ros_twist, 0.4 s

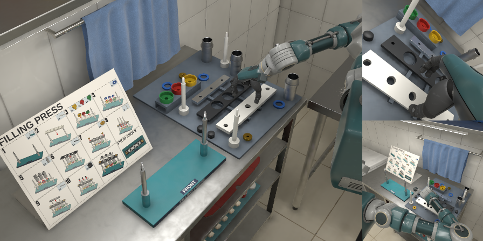R 412 -307 90, 0 -1 -100, 97 -22 0, 68, tips 15 5 124, 24 88 125, 6 89 125, -10 41 66, -22 39 59. Base. Camera 191 829 1036, 28 -68 -68, -93 -37 -1

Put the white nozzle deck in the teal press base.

twist: {linear: {x: -0.024, y: -0.025, z: -0.042}, angular: {x: 0.00, y: -0.01, z: -0.24}}
gripper: {position: 0.068}
thumb: {thumb_x: 0.000, thumb_y: 0.000, thumb_z: 0.000}
index: {index_x: 0.000, index_y: 0.000, index_z: 0.000}
middle: {middle_x: 0.000, middle_y: 0.000, middle_z: 0.000}
ring: {ring_x: 0.000, ring_y: 0.000, ring_z: 0.000}
little: {little_x: 0.000, little_y: 0.000, little_z: 0.000}
cmd_vel: {linear: {x: 0.000, y: 0.000}, angular: {z: 0.000}}
